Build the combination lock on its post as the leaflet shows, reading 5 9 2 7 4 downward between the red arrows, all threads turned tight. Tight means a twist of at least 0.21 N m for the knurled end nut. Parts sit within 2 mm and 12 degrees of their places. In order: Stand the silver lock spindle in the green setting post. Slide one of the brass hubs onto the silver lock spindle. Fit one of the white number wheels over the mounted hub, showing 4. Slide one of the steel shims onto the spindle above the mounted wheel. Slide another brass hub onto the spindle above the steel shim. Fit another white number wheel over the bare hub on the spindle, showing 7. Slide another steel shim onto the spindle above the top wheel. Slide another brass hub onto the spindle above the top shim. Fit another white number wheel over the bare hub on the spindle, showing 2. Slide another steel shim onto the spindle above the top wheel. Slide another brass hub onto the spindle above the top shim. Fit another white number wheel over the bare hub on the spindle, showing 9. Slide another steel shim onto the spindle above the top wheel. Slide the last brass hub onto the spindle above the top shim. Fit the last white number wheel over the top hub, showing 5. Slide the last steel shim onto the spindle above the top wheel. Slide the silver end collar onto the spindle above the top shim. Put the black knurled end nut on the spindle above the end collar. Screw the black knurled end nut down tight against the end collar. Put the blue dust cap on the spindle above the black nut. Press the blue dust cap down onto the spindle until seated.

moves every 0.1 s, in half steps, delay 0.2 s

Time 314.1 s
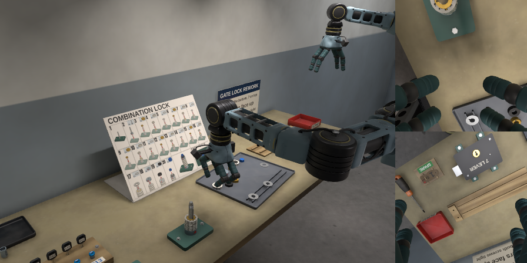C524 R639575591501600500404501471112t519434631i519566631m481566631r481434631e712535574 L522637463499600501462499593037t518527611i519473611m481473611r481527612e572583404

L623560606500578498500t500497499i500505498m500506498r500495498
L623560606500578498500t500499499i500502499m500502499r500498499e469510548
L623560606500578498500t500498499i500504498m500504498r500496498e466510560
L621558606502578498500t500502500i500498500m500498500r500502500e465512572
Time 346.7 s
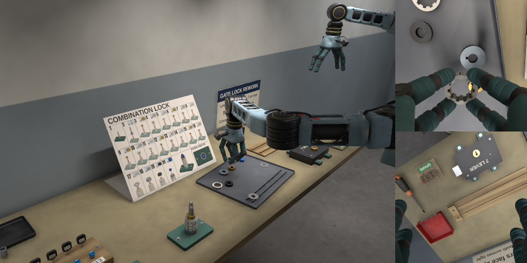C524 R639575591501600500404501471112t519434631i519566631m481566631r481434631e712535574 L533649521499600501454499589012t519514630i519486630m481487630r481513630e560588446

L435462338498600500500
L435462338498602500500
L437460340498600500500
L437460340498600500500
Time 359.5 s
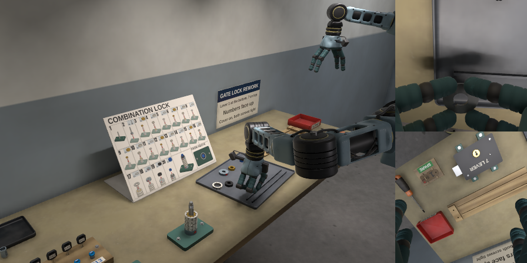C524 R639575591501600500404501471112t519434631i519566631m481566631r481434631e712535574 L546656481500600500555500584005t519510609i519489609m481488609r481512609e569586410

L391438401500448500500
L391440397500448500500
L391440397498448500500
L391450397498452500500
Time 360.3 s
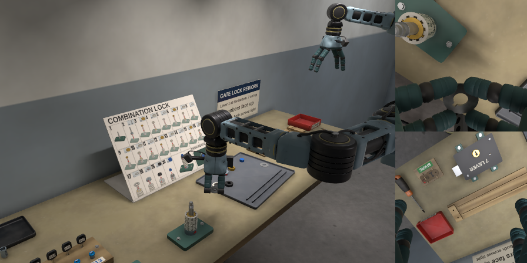C524 R639575591501600500404501471112t519434631i519566631m481566631r481434631e712535574 L511640450501600501505499600005t519510609i519489609m481488609r481512609e572584404

L455500457498488502500
L476500475
L489500489
hold
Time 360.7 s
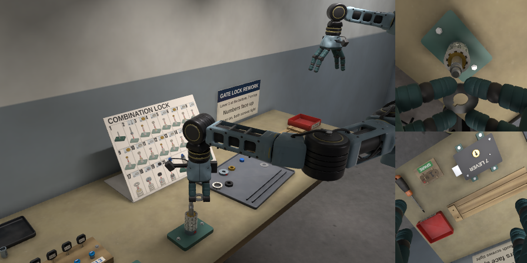C524 R639575591501600500404501471112t519434631i519566631m481566631r481434631e712535574 L502640441501600501497499600005t519510609i519489609m481488609r481512609e571584407

hold
hold
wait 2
L490504501498506502500
L478510501498512502500
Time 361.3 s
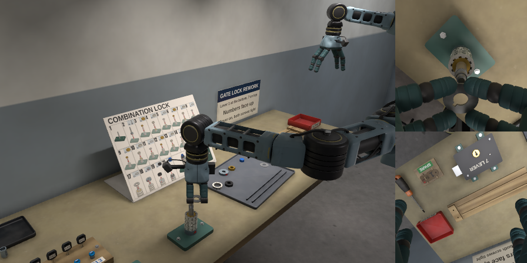C524 R639575591501600500404501471112t519434631i519566631m481566631r481434631e712535574 L501640441500600500496500600005t519510609i519489609m481488609r481512609e570584407

L478514501498512502500
L486518501
L496522500
L502526498
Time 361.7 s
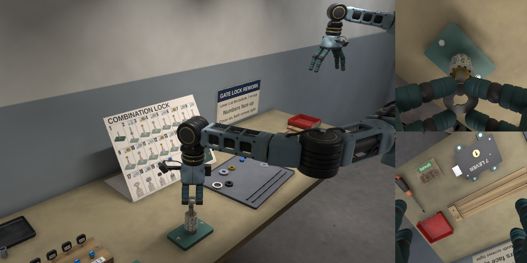C524 R639575591501600500404501471112t519434631i519566631m481566631r481434631e712535574 L498642441500600499502501600005t519510609i519489609m481488609r481512609e569585410

L504534498
L504540500e496502504
L504542500e494502506
L502536500
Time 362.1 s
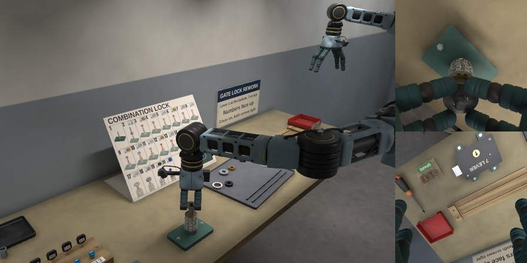C524 R639575591501600500404501471112t519434631i519566631m481566631r481434631e712535574 L498648441499600499502501600005t519510609i519489609m481488609r481512609e568586411

L502526500
hold
hold
L504498500
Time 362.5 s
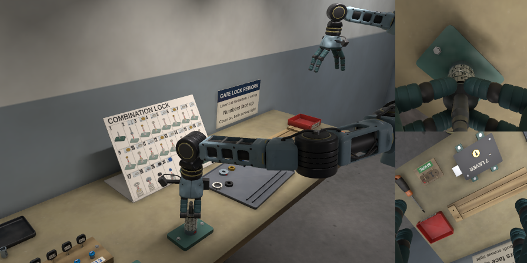C524 R639575591501600500404501471112t519434631i519566631m481566631r481434631e712535574 L498653441499600499502501600005t519510609i519489609m481488609r481512609e568586411

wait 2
Li500506496m500506496
L502498502500498500500t500500498i500502497m500503497r500498497
Lt500506499i500496499m500496499r500504499
L504498500500500500500t500511500i500491500m500492500r500509500
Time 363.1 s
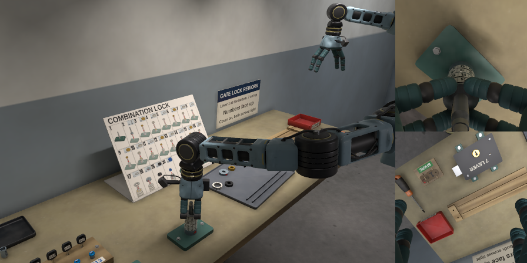C524 R639575591501600500404501471112t519434631i519566631m481566631r481434631e712535574 L498653441499600499502501600005t519510609i519489609m481488609r481512609e568586411

L504498500i500490501m500491501r500510501
Lt500506501r500507501
Lr500503501
Li500499500
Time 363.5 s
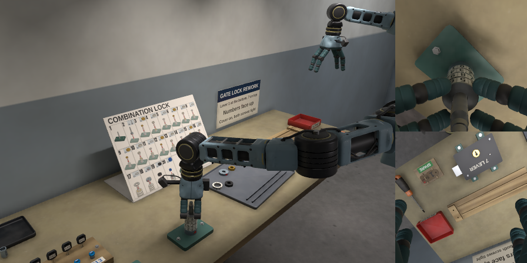C524 R639575591501600500404501471112t519434631i519566631m481566631r481434631e712535574 L498653441499600499502501600023t519520609i519481609m481481609r481520609e568586411

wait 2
Lt500502503i500499503m500498503r500501503
Lt500511513i500489513m500489513r500511513
Lt500525520i500473521m500473521r500527520
Lt500538518i500462519m500463519r500538518
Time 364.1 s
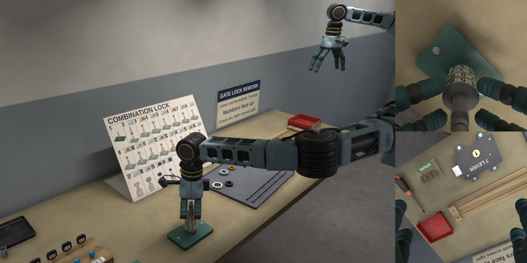C524 R639575591501600500404501471112t519434631i519566631m481566631r481434631e712535574 L498653441499600499502501600029t519523611i519478611m481478611r481522611e568586411

Lt500532509i500467510m500467510r500533510
Li500479503
Lt500507500i500490500m500490500r500510500
Lt500502500
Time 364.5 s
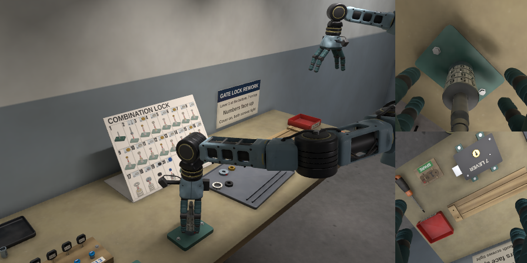C524 R639575591501600500404501471112t519434631i519566631m481566631r481434631e712535574 L498653441499600499502501600106t519562632i519440632m481440632r481560631e568586411

Lm500498500
L502480500t500488500i500512500m500511500r500488500
L502450502m500512500
L507414508t500490499i500510499m500510499
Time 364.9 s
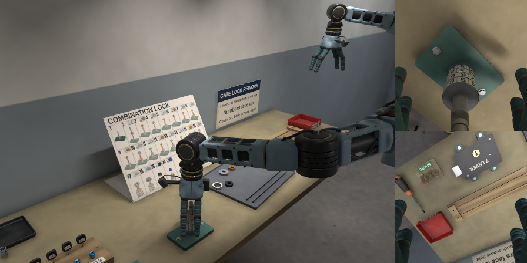C524 R639575591501600500404501471112t519434631i519566631m481566631r481434631e712535574 L498653441500600499502501600110t519563632i519436632m481436632r481564632e568586411

L513382519t500491499i500509499m500510499r500490499
L527386548500496500500t500489499i500510499m500510499r500490499
L544416589500494500500t500488500i500511500m500512500r500489500
L560460624500492500500t500488500i500511500m500512500r500488500
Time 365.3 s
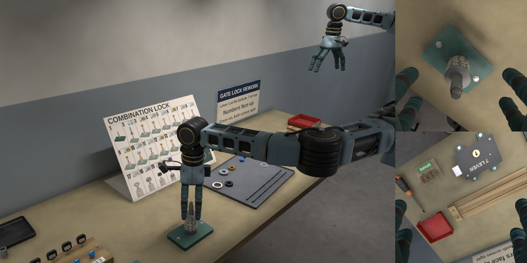C524 R639575591501600500404501471112t519434631i519566631m481566631r481434631e712535574 L499637444499600500502500600082t519548631i519450631m481450631r481549631e569583410

L570498646500492498500t500488500i500512500m500512500r500488500
L574522654500492498500t500488500i500511500m500512500r500488500
L576538655502492498500t500489500i500511500m500512500r500488500e474506556
L576544653502492500500t500495500i500511500m500510500r500490500e474506564
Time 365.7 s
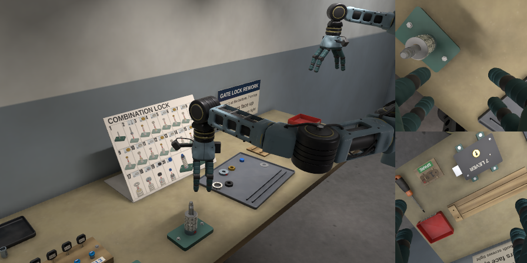C524 R639575591501600500404501471112t519434631i519566631m481566631r481434631e712535574 L510635468499600499497501600050t519531631i519465631m481466631r481534631e566583415

L576546651502494500500t500496500i500505500m500505500r500495500
L576546649502494500500i500505500m500504500r500496500
L574546648502494498500t500496499i500505499m500505499r500495499
L572544646502494498500t500499500i500501500m500501500r500499500
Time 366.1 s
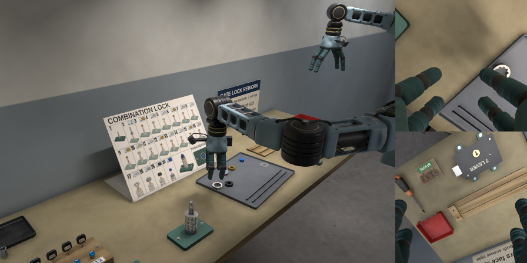C524 R639575591501600501404501471112t519434631i519566631m481566631r481434631e712535574 L520641489499600499493501600038t519526631i519472632m481473631r481527631e562585425

L569544642502494500500i500501500m500501500r500499500
L569542638502494500500m500499500
L567542634502494500500t500501500
L562538622
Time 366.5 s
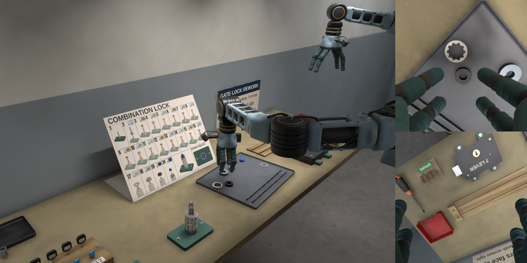C524 R639575591501600500404501471112t519434631i519566631m481566631r481434631e712535574 L531649512500600499490501599035t519525631i519474631m481475631r481525631e560588442

L553536607502496500500
L544532585
L532526566
L525520546502498502500
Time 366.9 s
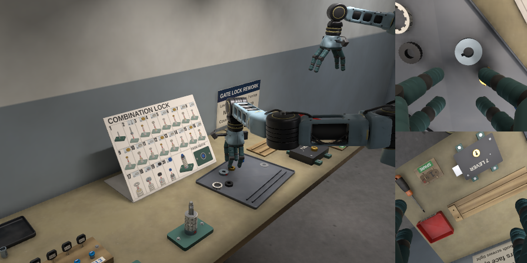C524 R639575592501600500404501471112t519434631i519566631m481566631r481434631e712535574 L539655531500600499488501599035t519526631i519474631m481474631r481525631e562591458

L518516531
L511510519
hold
hold
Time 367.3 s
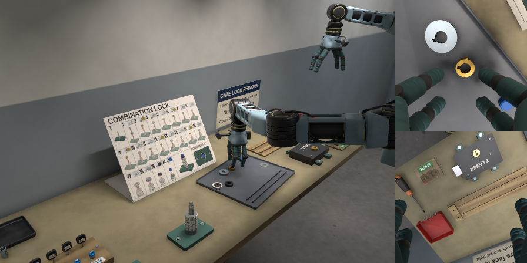C524 R639575591501600500404501471112t519434631i519566631m481566631r481434631e712535574 L542658537500600500487500599035t519526631i519474631m481474631r481525631e563593464

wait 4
L500500496
hold
hold
hold
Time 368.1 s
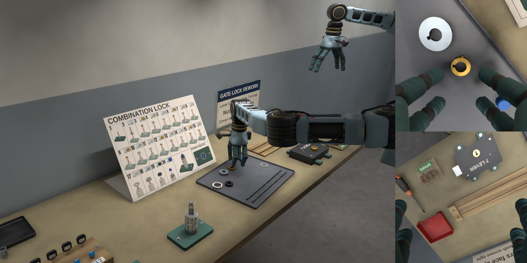C524 R639575591501600500404501471112t519434631i519566631m481566631r481434631e712535574 L542658538500600500487500599035t519526631i519474631m481474631r481525631e564593464

hold
L504514500
L506528500
L508538499e505510510
L506536500
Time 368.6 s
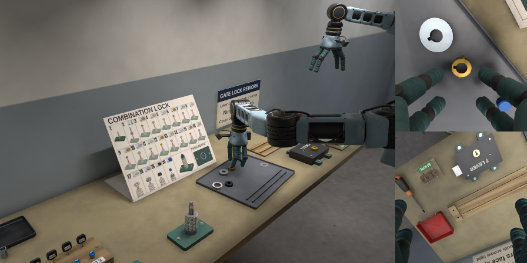C524 R639575591501600500404501471112t519434631i519566631m481566631r481434631e712535574 L543660537500600500487500599035t519526631i519474631m481474631r481525631e564594464

L504524500
hold
hold
hold
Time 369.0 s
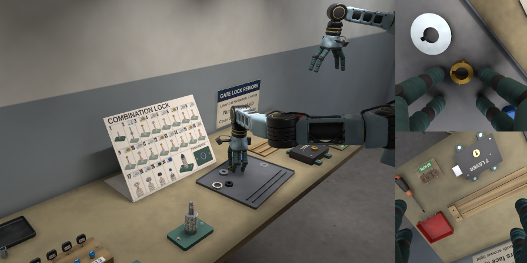C524 R639575591501600500404501471112t519434631i519566631m481566631r481434631e712535574 L543665538500600500487500599035t519526631i519474631m481474631r481525631e564595465

hold
Lt500495500i500505500m500505500r500495500
Lm500510500
Lt500495500m500504500r500495500
Lt500495500i500506500m500505500r500495500
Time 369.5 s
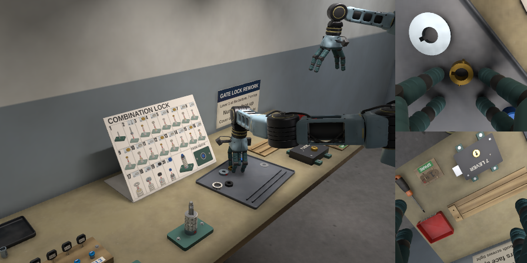C524 R639575591501600500404501471112t519434631i519566631m481566631r481434631e712535574 L543665538500600500487500599033t519523631i519474631m481476631r481524631e564595465

Lt500495500m500503500r500495500
Li500506499
Li500507499
hold
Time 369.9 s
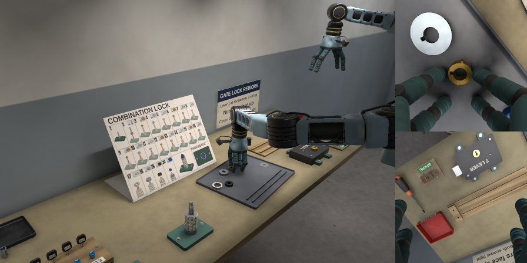C524 R639575591501600500404501471112t519434631i519566631m481566631r481434631e712535574 L543665537499600500487500599026t519517631i519475632m481482631r481518631e564595465

hold
hold
L500478498t500498499i500505498m500503499r500496499
L497454490502498498500t500494498i500511497m500508497r500491497
L486430463500490500500t500491496i500514495m500513495r500486494
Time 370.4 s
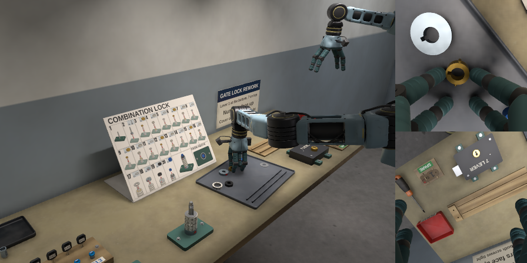C524 R639575591501600500404501471112t519434631i519566631m481566631r481434631e712535574 L543664537500600500487500599022t519516631i519478631m481484631r481516631e564594465

L471422430500482500500t500490496i500514495m500512495r500488495
L455428395500472500500t500491497m500507497
L443440369500466498500t500493498i500513496m500503499r500497499
L437450356500462498500i500512496r500498499
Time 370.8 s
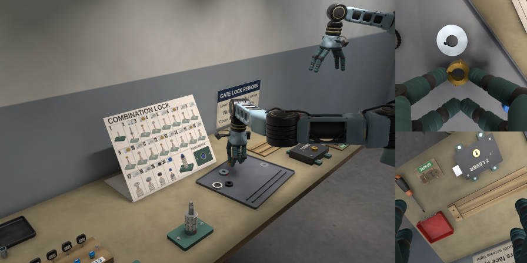C524 R639575592501600500404501471112t519434631i519566631m481566631r481434631e712535574 L539653529499600500479500598020t519515630i519479631m481493627r481506627e561590455

L434454350500460498500t500494498i500511497m500501500r500499500
L434454348498460500500i500509497m500500501r500500501
L436454346498460500500t500495499i500508498m500499501r500501501
L436452346498460500500t500496499m500499501r500501501
